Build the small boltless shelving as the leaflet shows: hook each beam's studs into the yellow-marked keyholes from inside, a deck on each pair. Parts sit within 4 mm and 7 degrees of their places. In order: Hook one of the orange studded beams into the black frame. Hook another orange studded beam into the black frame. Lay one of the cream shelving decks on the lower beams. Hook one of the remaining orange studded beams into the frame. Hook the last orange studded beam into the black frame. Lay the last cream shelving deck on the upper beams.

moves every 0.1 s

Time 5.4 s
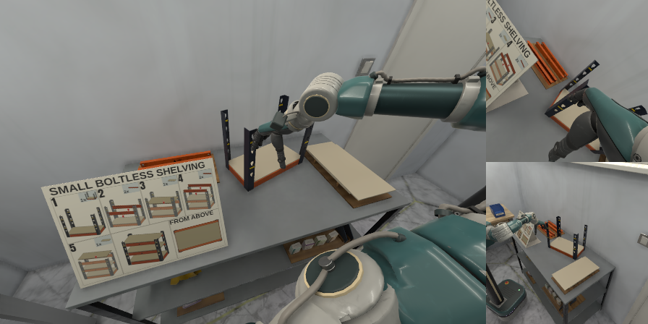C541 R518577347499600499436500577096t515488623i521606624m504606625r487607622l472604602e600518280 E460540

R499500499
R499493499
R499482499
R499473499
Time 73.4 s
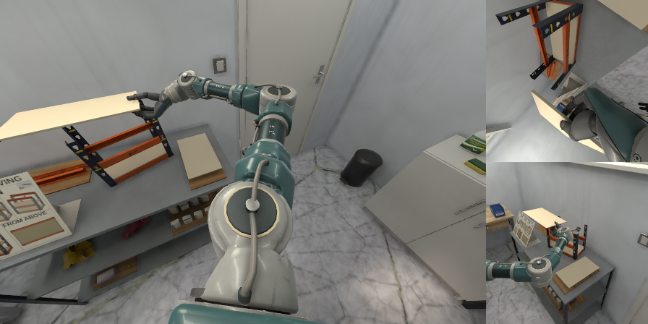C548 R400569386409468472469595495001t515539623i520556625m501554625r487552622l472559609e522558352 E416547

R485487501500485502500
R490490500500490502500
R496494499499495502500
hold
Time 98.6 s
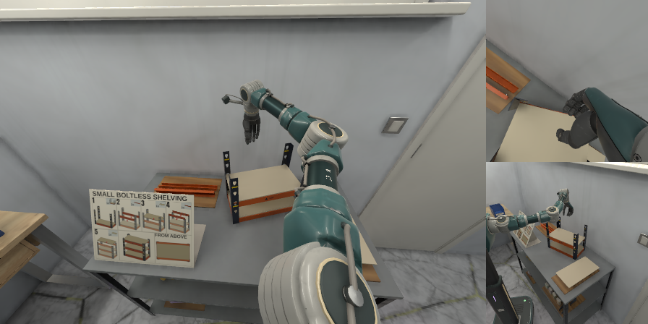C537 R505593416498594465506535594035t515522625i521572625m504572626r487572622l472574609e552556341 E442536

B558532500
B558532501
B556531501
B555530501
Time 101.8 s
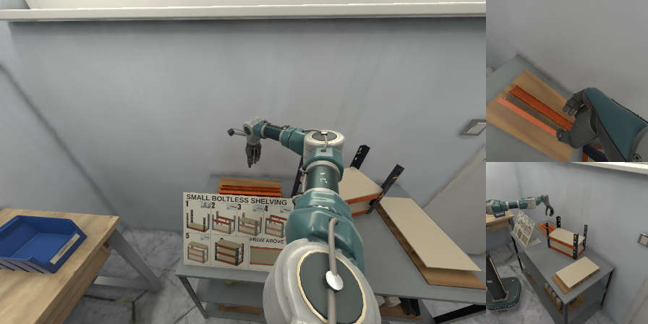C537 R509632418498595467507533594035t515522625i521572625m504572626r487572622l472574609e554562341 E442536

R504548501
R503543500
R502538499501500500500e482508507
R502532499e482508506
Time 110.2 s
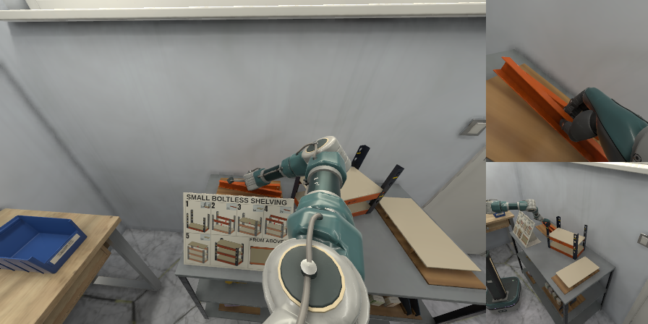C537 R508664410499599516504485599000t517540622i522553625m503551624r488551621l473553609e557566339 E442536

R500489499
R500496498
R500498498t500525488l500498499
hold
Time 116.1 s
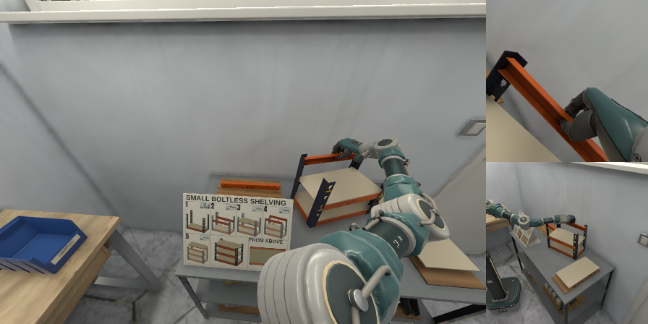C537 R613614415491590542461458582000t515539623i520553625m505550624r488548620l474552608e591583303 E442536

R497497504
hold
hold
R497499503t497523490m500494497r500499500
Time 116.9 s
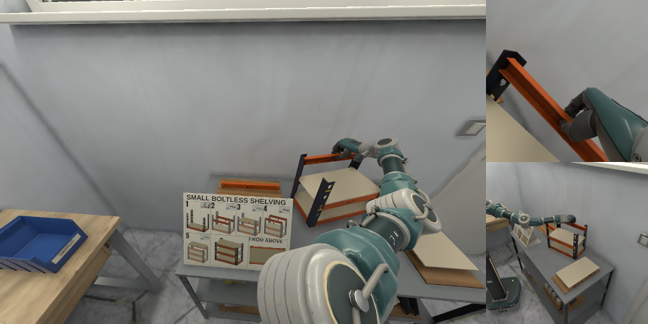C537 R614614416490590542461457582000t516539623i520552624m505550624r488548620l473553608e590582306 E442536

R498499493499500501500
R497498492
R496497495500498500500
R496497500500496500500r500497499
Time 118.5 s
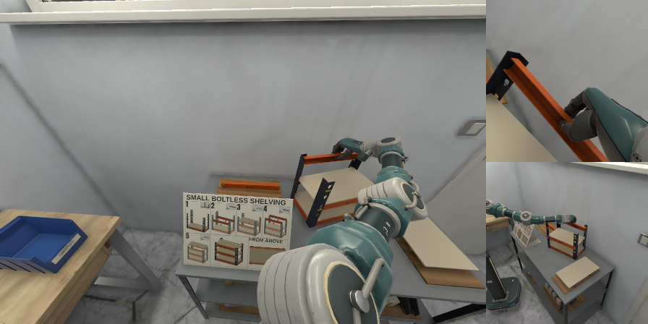C537 R614614416486590541457458580000t516539623i521553625m505549624r488546620l473553608e586579312 E442536

R498498493500503500500
R498498490500503500500t495523490i498481491m499495497
R499498489500502499500
R499498490500501500500e504500492
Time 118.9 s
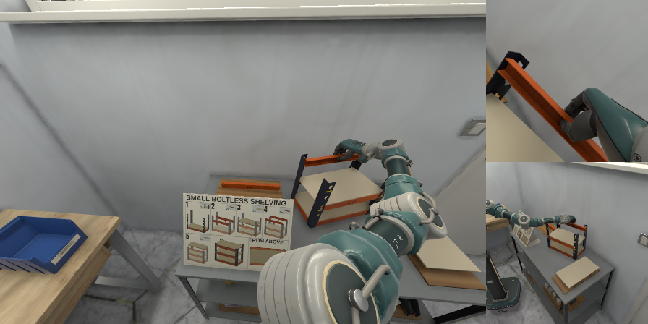C537 R615613412489590541460458582000t514539623i519553625m504550624r487548621l473553608e591582303 E442536

R499498494500501500500i499480489r501496498
hold
hold
Ri498482491r501495497
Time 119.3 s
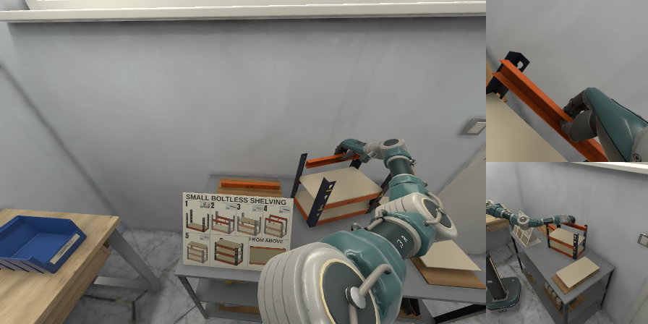C537 R615613411489591541461458582000t515539623i522552624m503550624r487549621l473553608e592581301 E442536

R497499498
hold
Ri499480490
hold
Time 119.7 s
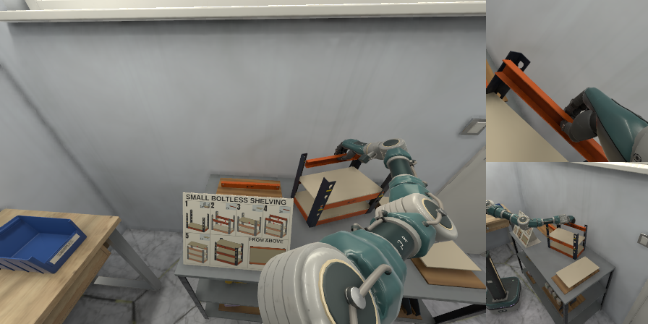C537 R615613411489591541461458582000t514539623i520553625m503550624r487548620l473553608e592581301 E442536

hold
hold
R497498499
R495498499
Rt498522491i499481490r502494497
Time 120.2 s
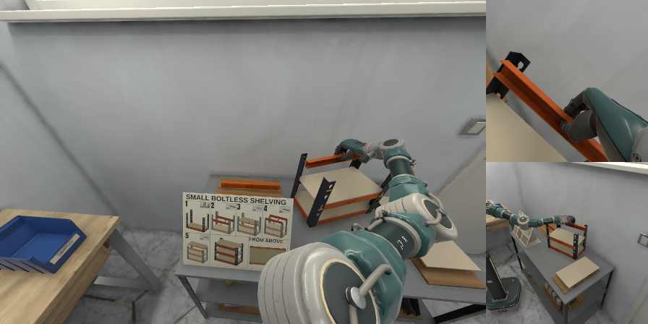C537 R614613411489590541461458582000t514539623i521552625m503550624r487549621l473553608e592581301 E442536

hold
hold
R497498499500503501500i500480489
R496498499500505503500
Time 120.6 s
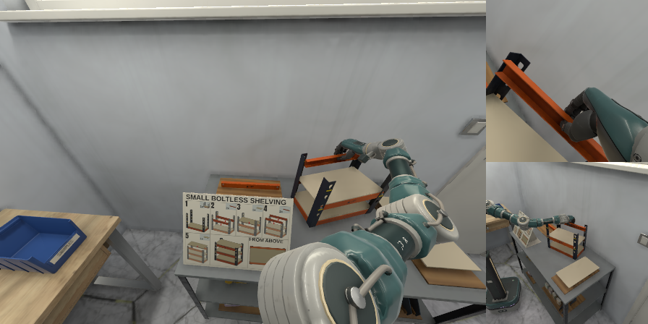C537 R614613412489590541463458583000t514539623i519552624m503550624r488548620l473553608e593582300 E442536

R496498499501504503500
R496498500501503502500
R495499500500502501500
R494499499
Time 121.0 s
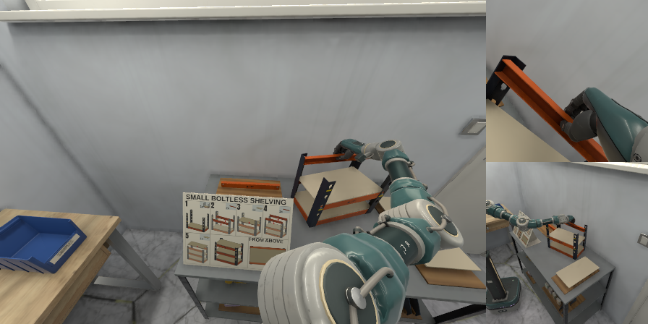C537 R613613412488590542468456584000t514539623i520552624m503550624r488548620l473553608e593583298 E442536

hold
R496498498
hold
hold
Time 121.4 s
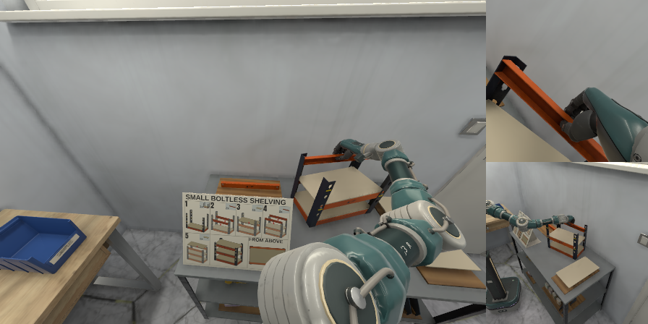C537 R613613412488590542469456584000t514539623i520552624m503550624r488548620l473553608e593583297 E442536

hold
R496498502500498499500
R495498505500496499500
R495498507500494500500t499522490m501495497r501493496
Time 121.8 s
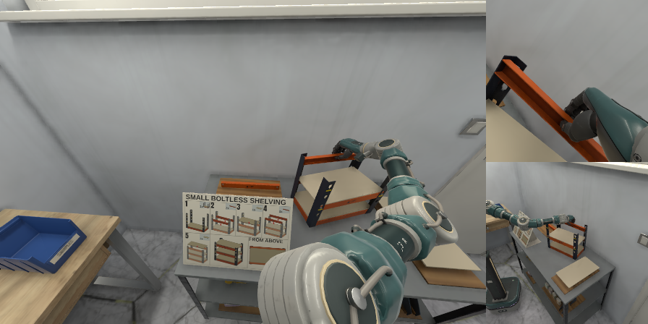C537 R612613413487590542465456583000t514539623i520552624m503550624r488548620l473553608e592582300 E442536

R495498506500494500500
R496498504
R497498502500498499500
R498498500
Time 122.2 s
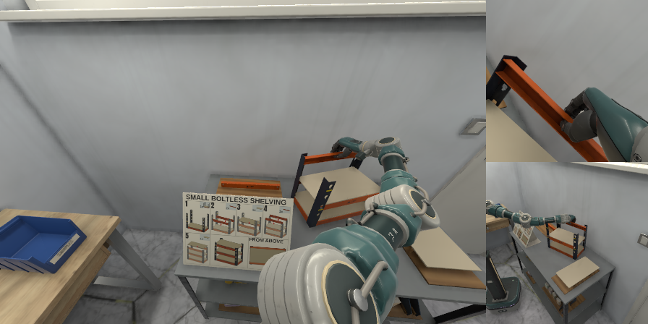C537 R612613416485590541461456581000t515539623i520552624m504550624r487548620l473553608e589580307 E442536

R498498499
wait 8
Rt499522491r502493496
hold
hold
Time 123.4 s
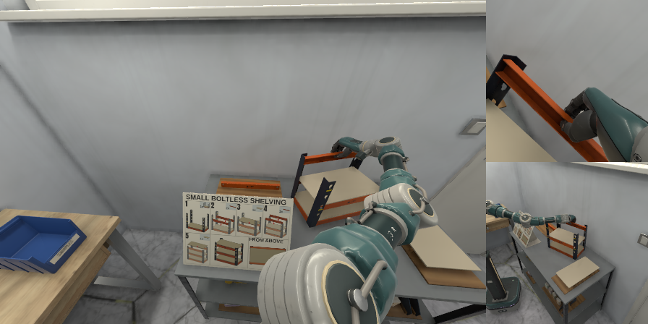C537 R612613416485590541461456581000t515539623i520552624m504550624r488548620l473553608e589580307 E442536

R497498501500501500500
R496498504
R496499505
R496499504499501499500
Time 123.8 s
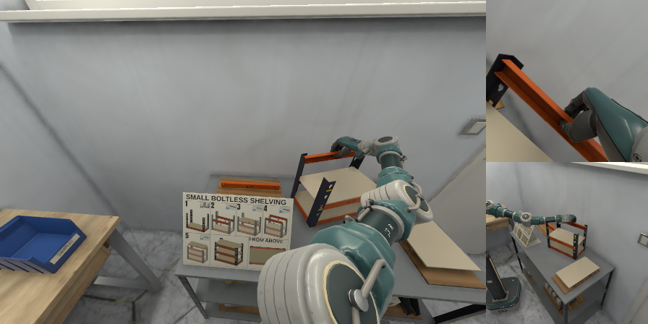C537 R612613418485590541461456581000t515539623i520552624m504550624r488548620l473553608e587579310 E442536

R496499502
R496500500
R496500499
R496501500i499481490m500496498r501492495
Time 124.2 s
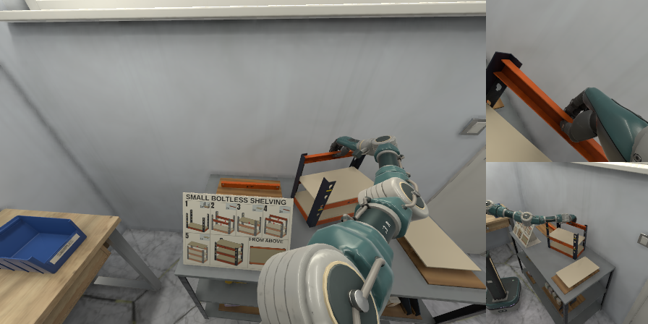C537 R612614419486590540462457582000t515538623i520552624m504550624r488548620l473553608e586579311 E442536

R496502500
R496504500
R496506499t499523490i498483491m501496498
R497506498
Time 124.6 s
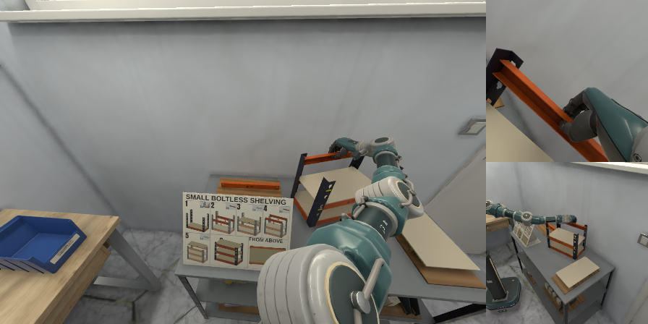C537 R612615419486590540462457582000t515538623i522552624m504550624r487547620l473553608e585579313 E442536

R498506497
R498505497i499481490r502492495
R499503495
R500502494500500500500
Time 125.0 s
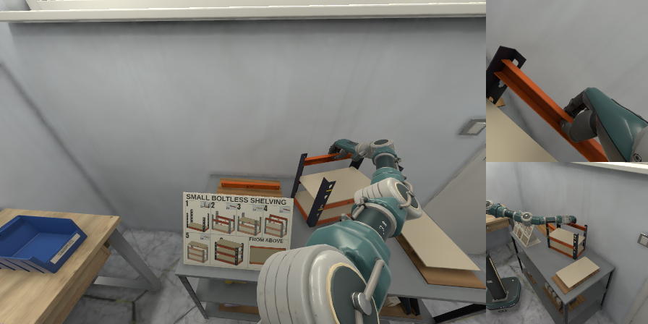C537 R612617419486590541462457582000t515539623i521552624m504550624r487548620l473553608e586580313 E442536

R500502494t499522491i498482491
hold
hold
hold
hold
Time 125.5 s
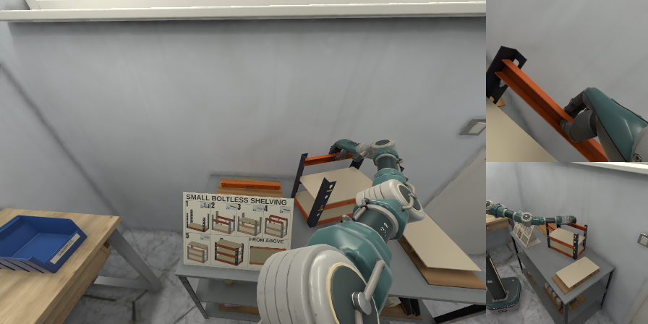C537 R612617418485590541461457581000t515540623i521553625m504551625r487548620l473553608e586580311 E442536

R498500496t499511496i499490496m500498499r501495497
R497498497500500500500t500499500i500499500m500499500r500499500
R498498496i500501500m500501500r500501500l500501500
R498498495t500499500i500501500m500502500r500502500l500502500
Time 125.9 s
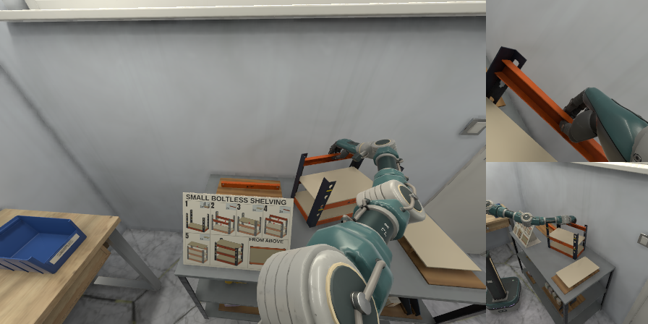C537 R612616418485590541461457581001t515538623i521555625m504552625r487550621l473554608e586581311 E442536

Rt500498500i500502500r500502499l500503500
R497498494t500497500i500502499m500502499r500502499l500504500
R497498494t500491501i500509500m500512500r500510500l500508501
R498498495t500486501i500515499m500521500r501520501l500512501
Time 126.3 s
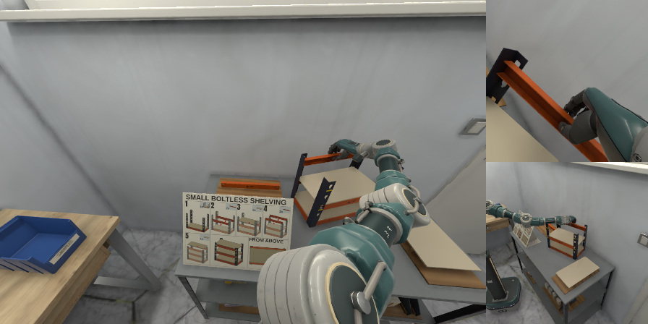C537 R612616417485590541461457581014t515532624i521562625m504560625r487558620l473561609e587581309 E442536

R497497495t500489501i500515499m500517500
R497498496i500507500m500507500l500509500
R497499497i500500501m500499500r500502500l500506500
R497498497t500502500i500499501r500497500l500501500
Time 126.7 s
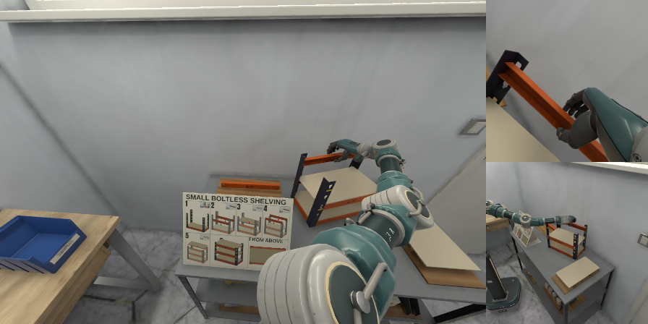C537 R612615416485590541461457581033t515523624i521572625m504572625r487572621l473572609e588582308 E442536

R498491496i500496500m500495500r500496500
R498483496t500505500i500498500m500499500
R498478496t501515497i500493499m500497499
R498477496t500501500i500499500m500499500
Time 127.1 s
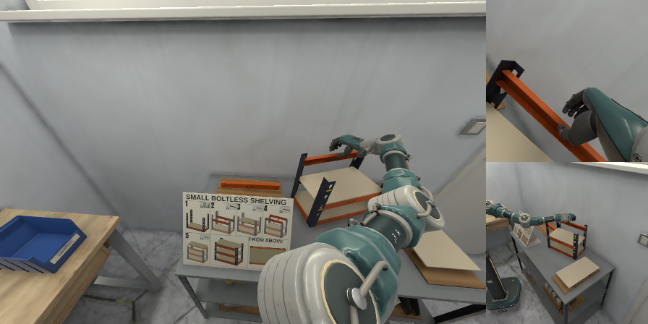C537 R612608415485590541461457581019t516533623i521567625m504568625r487568621l473570609e590580306 E442536

R498480496t500508498i500494499m500496500
R498485497t499492502i500501501m500499501
R498492498i500501500
Rm500501500
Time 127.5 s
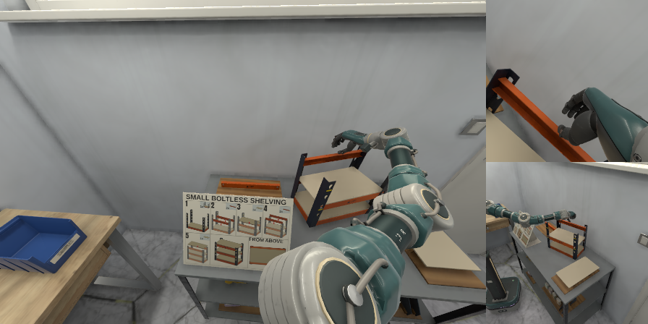C537 R612603415485590541461457581024t515528625i521567625m504567626r487568621l473570609e591577305 E442536

Ri500501500
hold
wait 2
R493491500499500500500t500498500i500502500m500502500r500502500l500502500e499491505
R488482502497501500500
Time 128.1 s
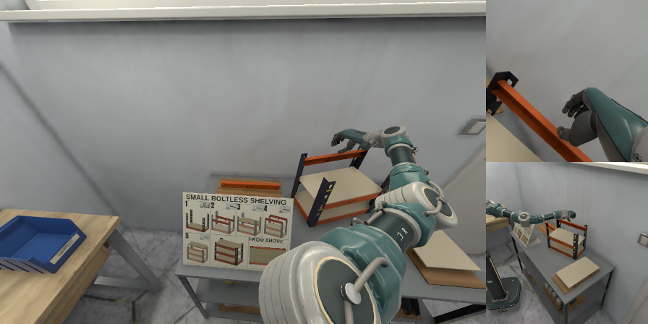C537 R611601415485591540461458582028t515525625i521568625m504568625r487569621l473571609e592576304 E442536

R479480504495502499500
R470483508492502499500
R459488512488504499500
R448494515486505498500
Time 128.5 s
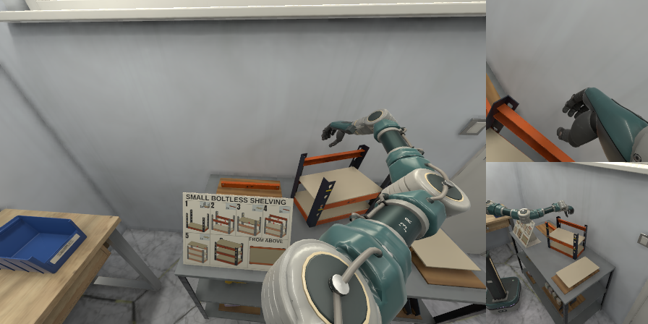C537 R597595419488596527465471589030t515524625i521569625m504569625r487570621l473572609e592568306 E442536

R444500514487506498500
R444505512488507498500
R443509511488508497500
R440512510489509497500
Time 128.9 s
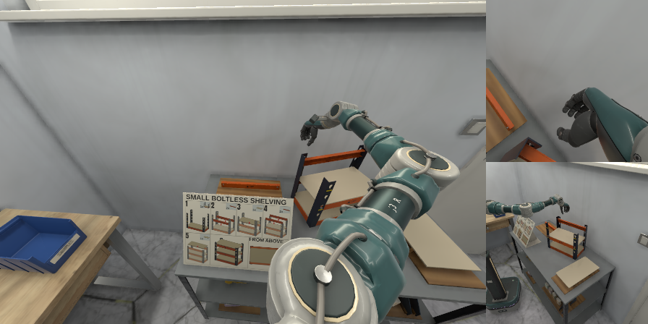C537 R573599424494599509474490596030t515524625i521569625m504569625r487570621l473572609e588559312 E442536

R441516508491509497500
R444517505493509497500
R445520503495509497500
R444523501496509497500
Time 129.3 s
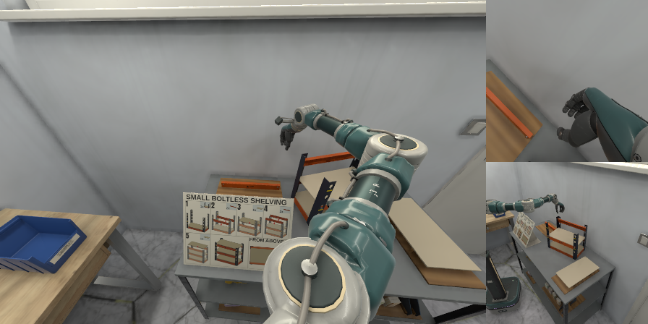C537 R549608426499600499487500599030t515524625i521569625m504569625r487570621l473572609e581555321 E442536

R446525499497509498500
R449526497497508498500
R450529494498507499500
R451532492499507500500
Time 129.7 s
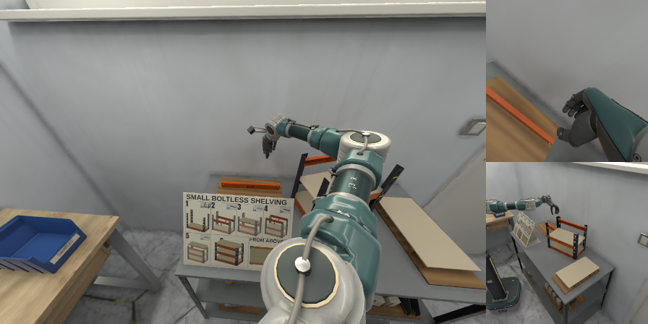C537 R527620424501600496499504600030t515524625i521569625m504569625r487570621l473572609e572557330 E442536

R457533491499507500500
R463535491500505501500
R472541492500504501500
R482546493
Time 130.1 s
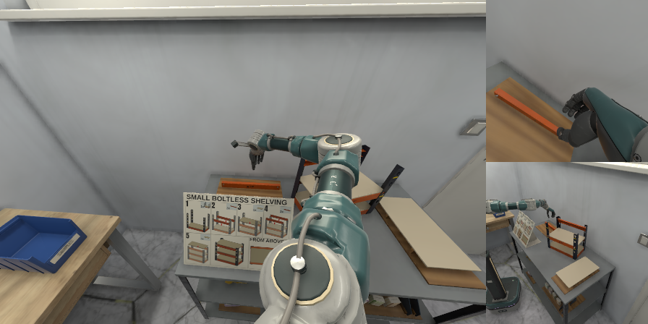C537 R512638421500600494507506600030t515524625i521569625m504569625r487570621l473572609e563562336 E442536

R490547495
R496544497501501500500
R499537498
R501531498
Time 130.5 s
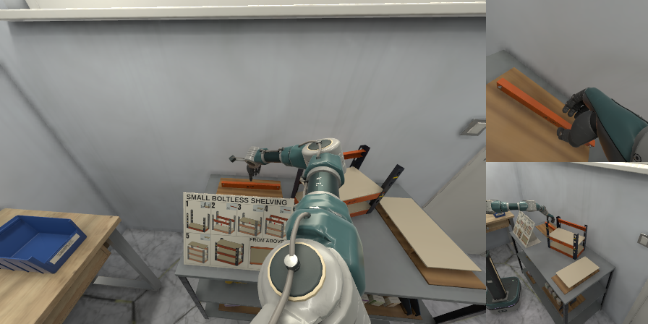C537 R510656421500600495508505600030t515524625i521569625m504569625r487570621l473572609e556567339 E442536

R501521498
R500512498
R500504498
hold
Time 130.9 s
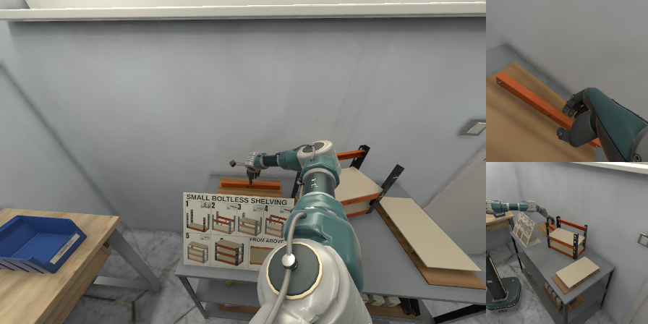C537 R510661421500600495508505600030t515524625i521569625m504569625r487570621l473572609e554570340 E442536

R501499499
hold
hold
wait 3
R502499498
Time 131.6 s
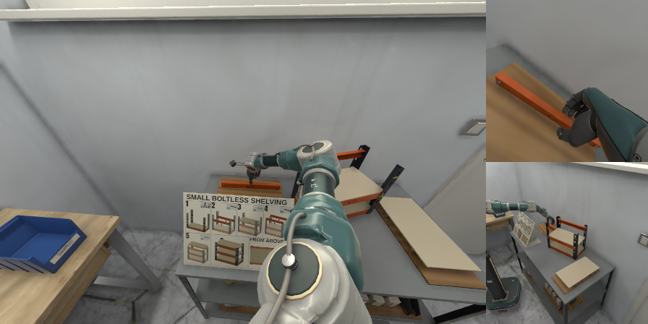C537 R511661421500600495508505600030t515524625i521569625m504569625r487570621l473572609e553570340 E442536

hold
hold
hold
R500505502
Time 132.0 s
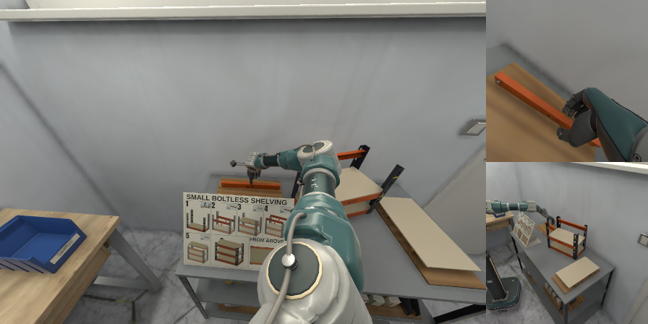C537 R511662421500600495508505600030t515524625i521569625m504569625r487570621l473572609e554570340 E442536

R500511506
R500516507500501500500
R501516507
R500516505
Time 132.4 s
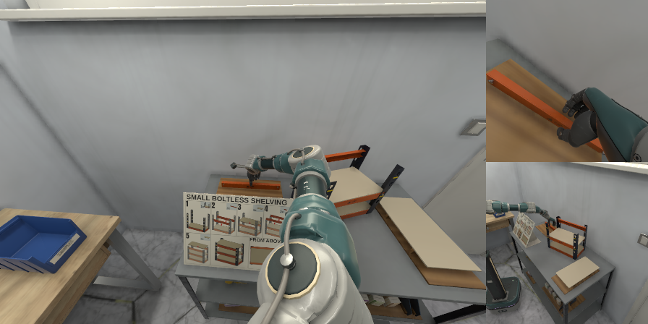C537 R511669425500600494509506599030t515524625i521569625m504569625r487570621l473572609e548574341 E442536

R500515502e484512504
R500514500e486509502
R500511499t500505500i500497500m500497500r500498500l500497500
R500507497t500507500i500495500m500495500r500496500l500495500
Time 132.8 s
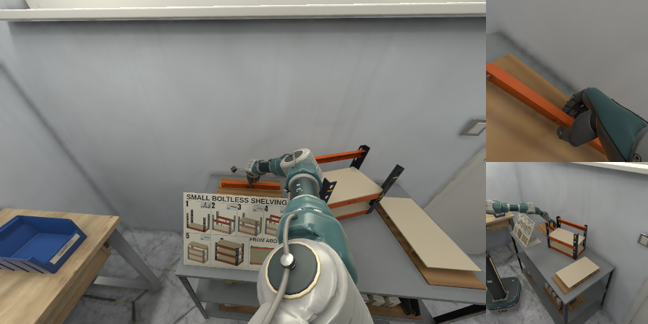C537 R511675425500600494509506599026t515527625i521568625m504568625r487569621l473570609e544578342 E442536

R501502498499501500500t500507500i500495500m500495500r500496500
R500500497497500501500t500506500i500495500m500495500r500496500l500495500
R499501497496500501500t500506500i500495500m500495500r500496500l500495500
R500501497497500500500t500506500i500495500m500495500r500496500l500495500
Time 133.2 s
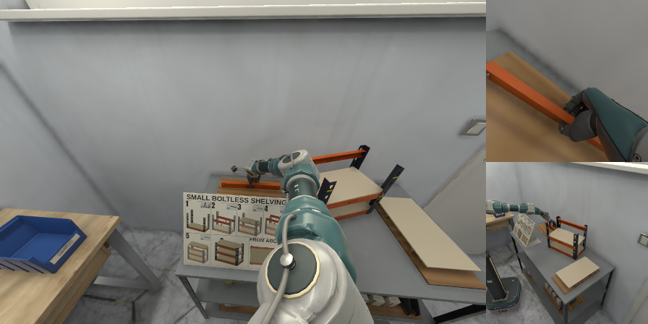C537 R511676425499599490509510599012t515534625i521561626m504561625r487564621l472564609e542579343 E442536

R500501497497500500500t500506500i500494500m500495500r500496500l500495500
R500501497497500500500t500501499i500494500m500495500r500496500l500501500
R500501497497500500500i500494500m500495500r500496500l500501500
R500501497497500500500i500494500m500495500r500496500
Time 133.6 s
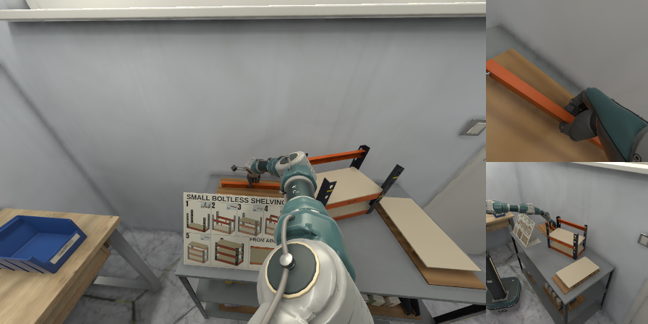C537 R511677425499599485509515599005t515535625i521555626m504555625r487559621l472564609e540581343 E442536

Ri500499500m500495500r500496500
Rt501514496i499494497m500498498r500491500l500498500
R500498498500500500500t503527489i499489494m500496496
R500493498500497500500t505534484i499484492m500494496l500497499
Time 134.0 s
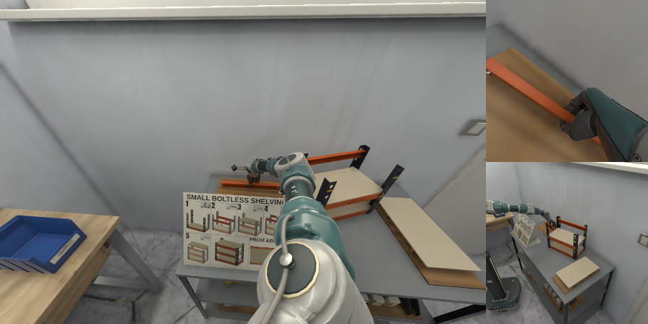C537 R511677425499599484508516598000t515539623i521553625m504553624r487552622l472562609e539581343 E442536

R500485497500494499500t504530485m501492496r501495498
R500476494500495499500r501495498l501498500
R500472491500497500500r501494497l501499500
R500472490m500494497r501495498
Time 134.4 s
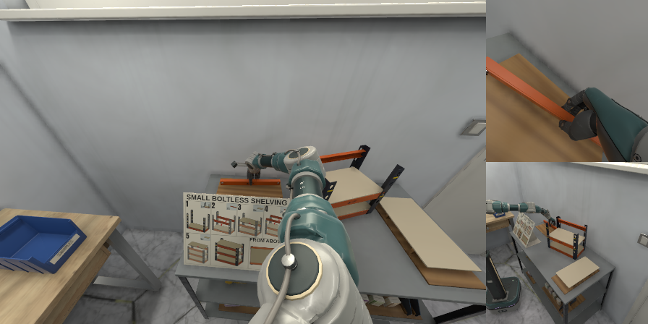C537 R511668423501599484502516599000t517539624i527551624m505551624r487551622l473561609e546576342 E442536

R500478491t502531484i492486493l500498500
R499487495
hold
R500498498i492485492r501495497l501498499
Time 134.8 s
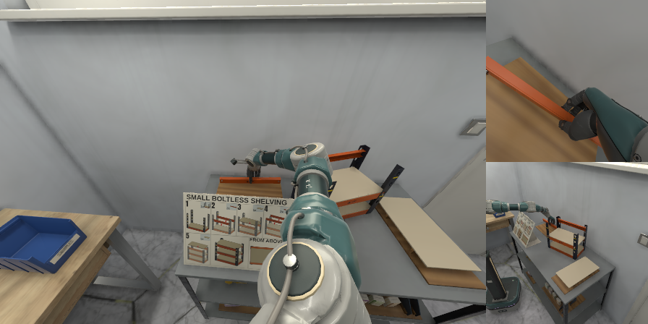C537 R511664422501599484502516599000t517538624i527551624m504551624r488550622l473560609e549572341 E442536

hold
R501496497
R500486495499500500500t503530485i499484493r500498499l499500500
R499474493
